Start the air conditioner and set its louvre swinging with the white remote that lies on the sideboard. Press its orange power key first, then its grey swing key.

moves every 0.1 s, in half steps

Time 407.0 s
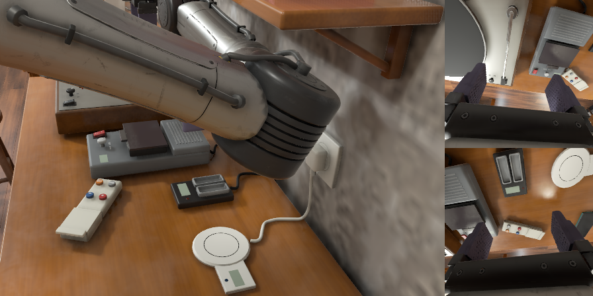C530 R487587421500600500533500405094e515549344 L457570503500600500533500406094e379534524

R500500500500500500460
R488504501500490500460
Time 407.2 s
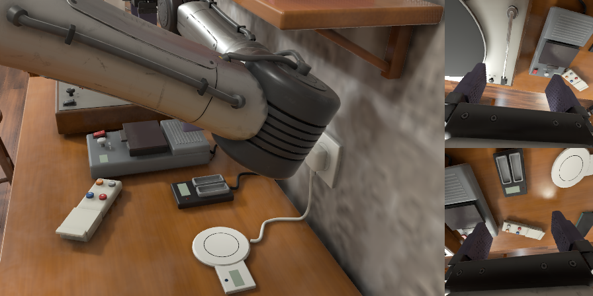C530 R487587421500600500533500406094e515549344 L457570503500600500533500406094e379534524

R468512505500476500460
R450518507500466500500
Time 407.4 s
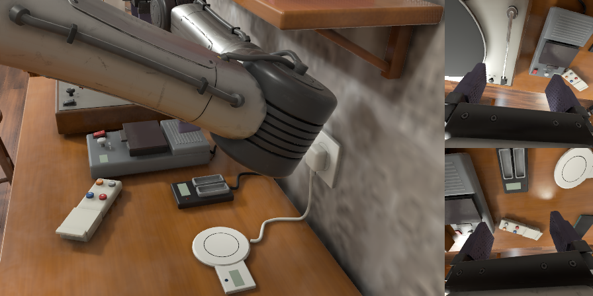C530 R483589421500600500543500410085e514550345 L457570503500600500533500406094e379534524

R441522510500464500460
R438526508500464500460
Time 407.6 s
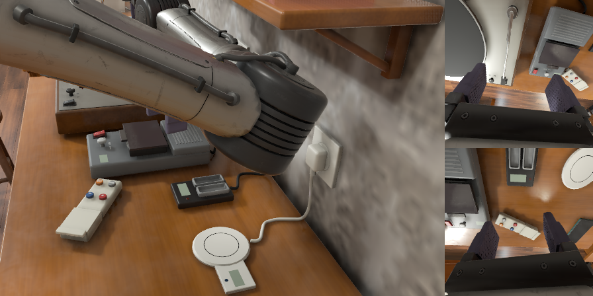C530 R477591422500600500555500416067e513551348 L457570503500600500533500406094e379534524

R438526508500464500460
R438528508500464500460
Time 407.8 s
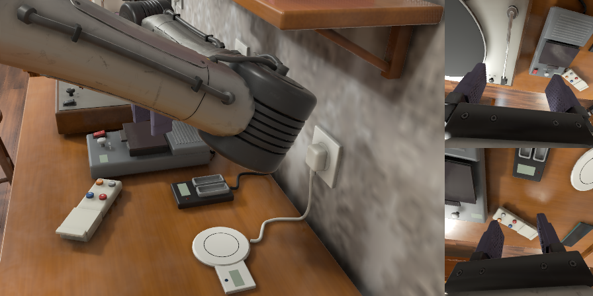C530 R470594423500600500565500424049e511553351 L457570503500600500533500406094e379534524

R441530510500464500460
R443534510500464500460
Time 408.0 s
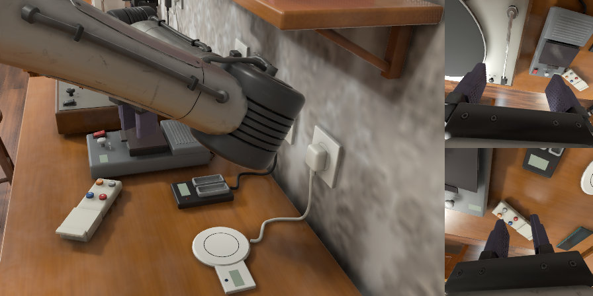C530 R464598424501600500575500434031e509554355 L457570503500600500533500406094e379534524

R442534508500464500464
R442536508500464502500
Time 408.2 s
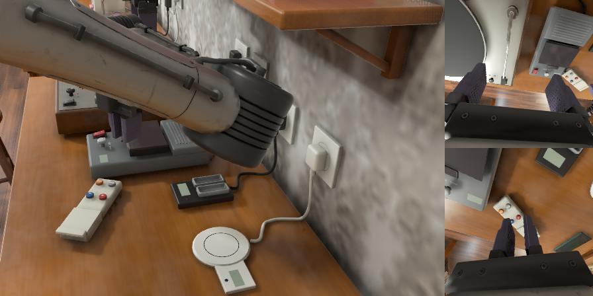C530 R458601425500600500583500444013e507556358 L457570503500600500533500406094e379534524

R446540507500464502500
R450544507500464500500e479508530
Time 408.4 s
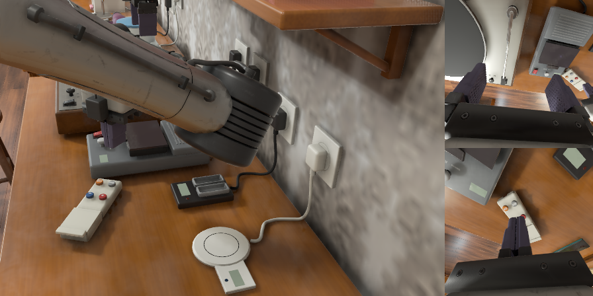C530 R453606426500600500590500456000e504558361 L457570503500600500533500406094e379534524

R452546507500464500500
R460542506500462500500
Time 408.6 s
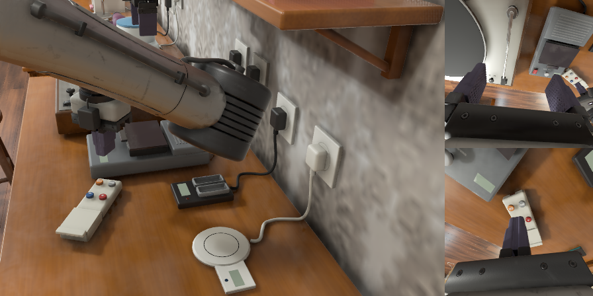C530 R448611427500600500595500468000e502558364 L457570503500600500533500406094e379534524

R470534503500464500500
R482522502500474500500
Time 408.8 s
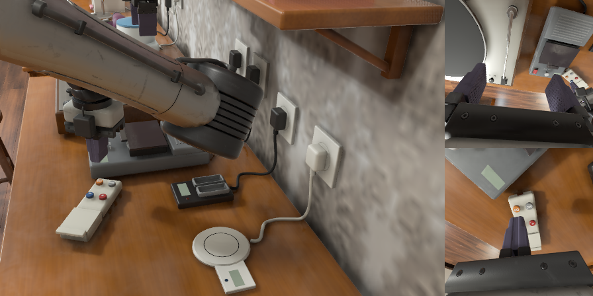C530 R445614427500600500598500481000e500559367 L457570503500600500533500406094e379534524

R494510501500488500500
hold
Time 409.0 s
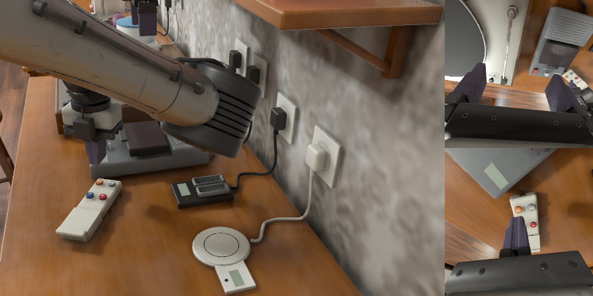C530 R444615427500600500599500484000e499559367 L457570503500600500533500406094e379534524

hold
R498526498
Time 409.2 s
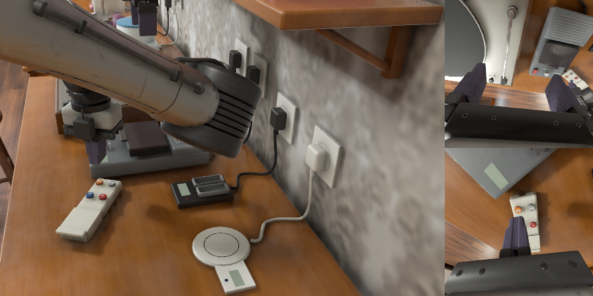C530 R444615427500600500599500483000e499559367 L457570503500600500533500406094e379534524

R496552498
R496556496
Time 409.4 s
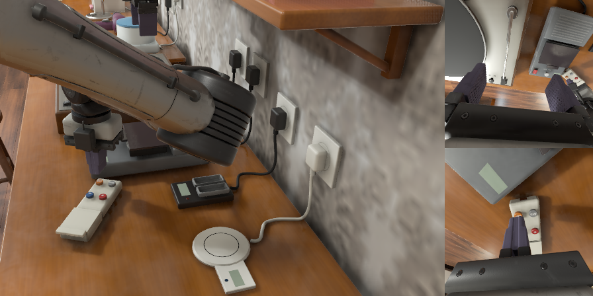C530 R444622427500600500599500483000e498562367 L457570503500600500533500406094e379534524

R498542498
R500534498
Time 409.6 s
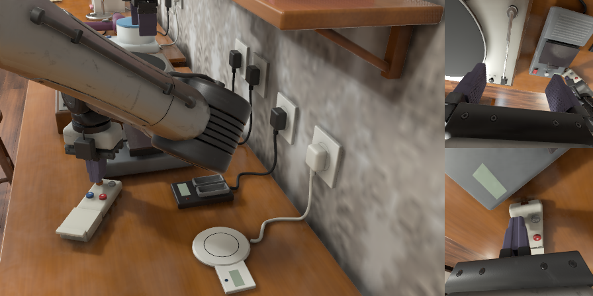C530 R444626426500600500599500483000e496564366 L457570503500600500533500406094e379534524

R500526500
R500516500
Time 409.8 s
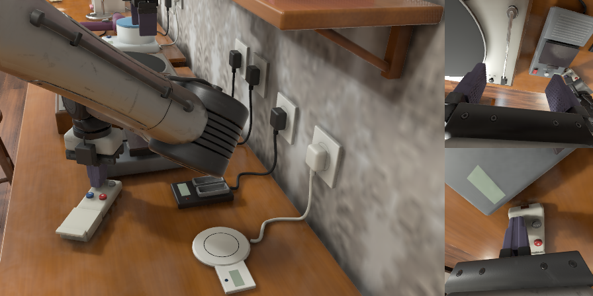C530 R444628426500600500599500483000e496565366 L457570503500600500533500406094e379534524

R500506500
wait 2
R502492500
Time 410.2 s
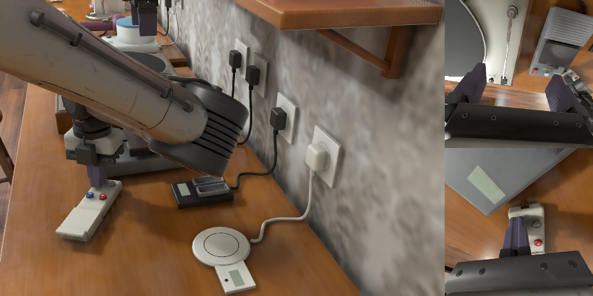C530 R444628426500600500599500483000e495565365 L457570503500600500533500406094e379534524

R506480499
R520476496
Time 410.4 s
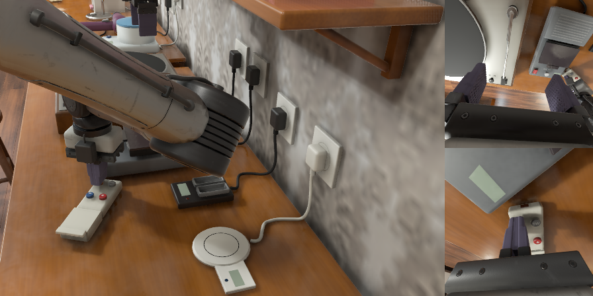C530 R444626426500600500599500483000e496564365 L457571503500600500533500406094e379534524

R532482495e525480488
R532498495e519486488
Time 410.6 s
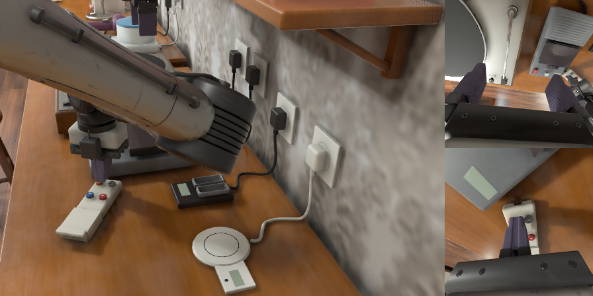C530 R447624426500600500599500483000e499563364 L457570503500600500533500406094e379534524

R520514496e509496489
R510524497
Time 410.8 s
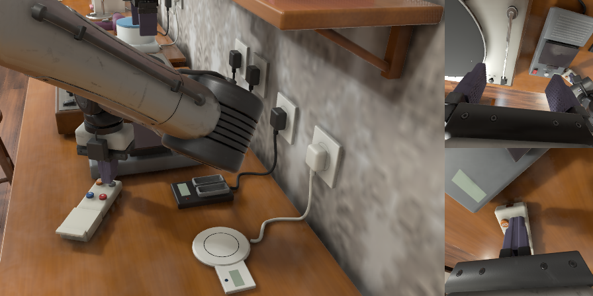C530 R450625426500600500599500483000e500562363 L457570503500600500533500406094e379534524

R502524500
R500514500
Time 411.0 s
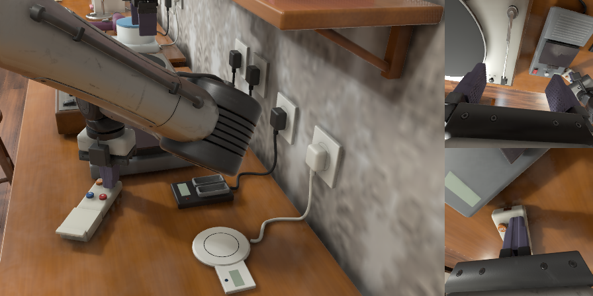C530 R450628425500600500599500483000e499563363 L457570503500600500533500406094e379534524

R500506500
hold
hold
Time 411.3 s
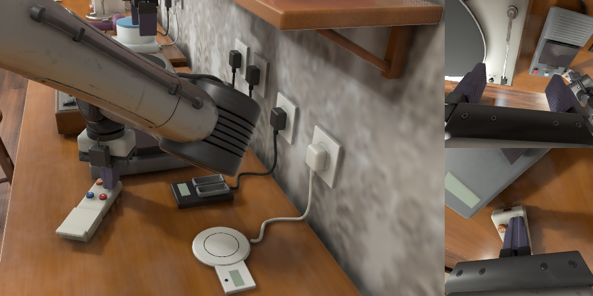C530 R450628425500600500599500483000e499563363 L457570503500600500533500406094e379534524

R500488500
R500468502500500500540
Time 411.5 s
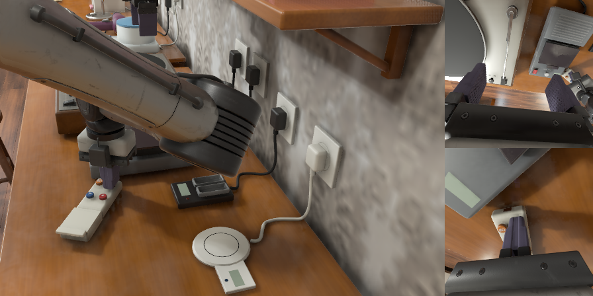C530 R450627425500600500599500483000e499563363 L457571503500600500533500406094e379534524

R499448508500500500540
R496438517500500500540
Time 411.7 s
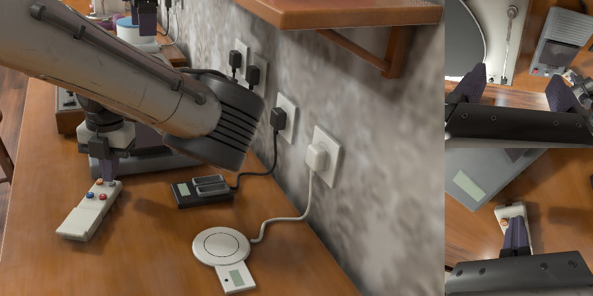C530 R450622426500600500599500483000e501561363 L457570502500600500533500406094e379534524

R489432531500500500540
R482432544500500500540
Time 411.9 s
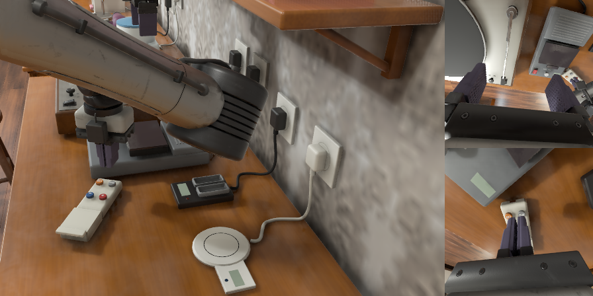C530 R449615429500600500599500483007e501558366 L457570502500600500533500406094e379534524

R481442550500500500540
R484456544500500500540
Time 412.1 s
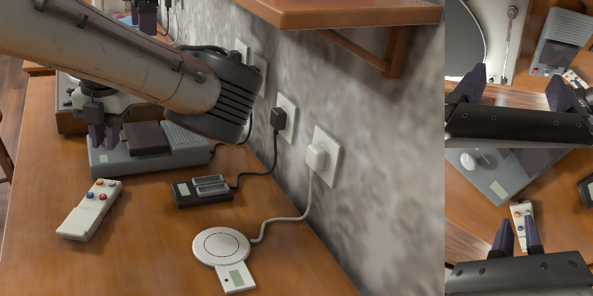C530 R448610433500600500599500483020e499555371 L457570503500600500533500406094e379534524

R492476525500500500540
R499492508500500500540
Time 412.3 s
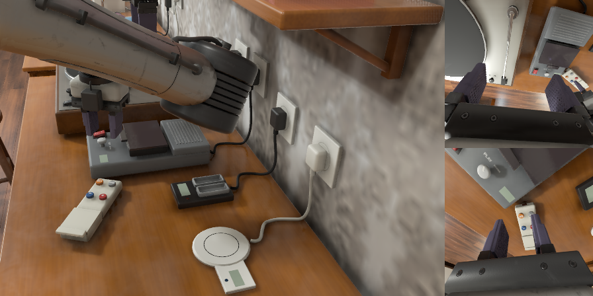C530 R446605437500600500599500483043e498554374 L457570503500600500533500406094e379534524

R500502498500500500540
R500502498500500500540e502494502
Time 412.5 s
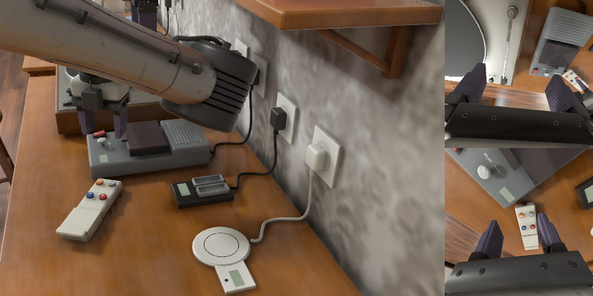C530 R446605437500600500599500483061e498554374 L457570503500600500533500406094e379534524

R500500500500500500533
hold
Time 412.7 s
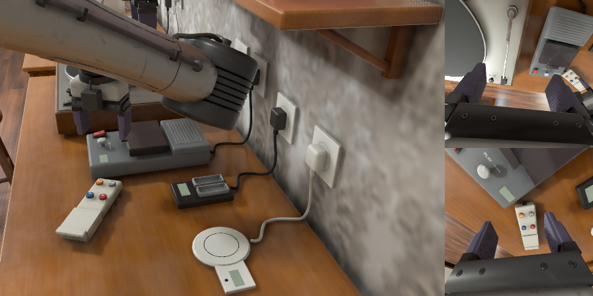C530 R446605437500600500599500483079e498553375 L457570503500600500533500406094e379534524

hold
hold
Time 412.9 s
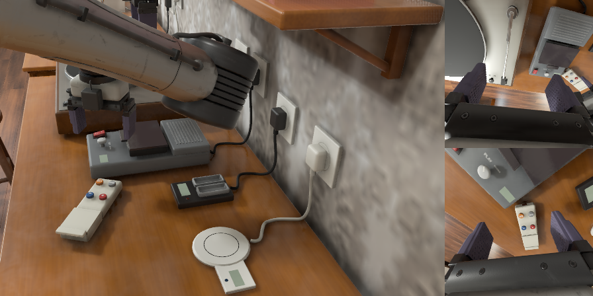C530 R446605437500600500599500483094e498553375 L457570503500600500533500406094e379534524

hold
hold
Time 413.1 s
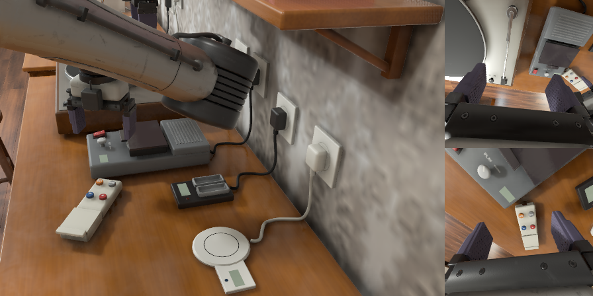C530 R446605437500600500599500483094e498553375 L457570503500600500533500406094e379534524

hold
hold
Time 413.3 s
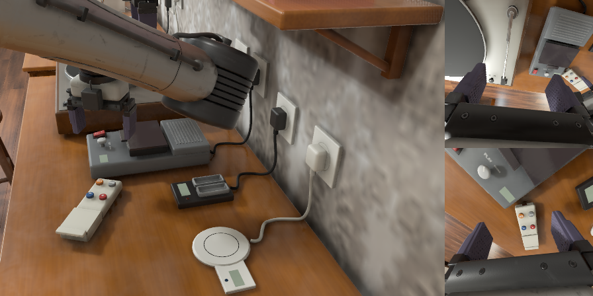C530 R446605437500600500599500483094e498553375 L457570503500600500533500406094e379534524

hold
hold
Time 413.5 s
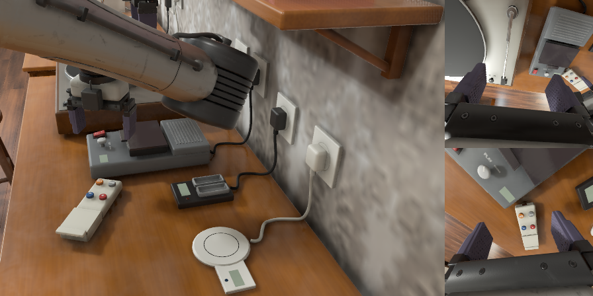C530 R446605437500600500599500483094e498553375 L457570503500600500533500406094e379534524

hold
hold
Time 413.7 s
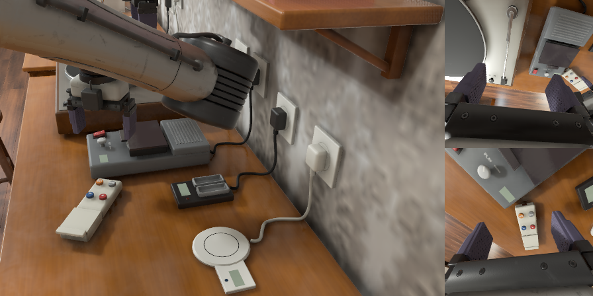C530 R446605437500600500599500483094e498553375 L457570503500600500533500406094e379534524

done
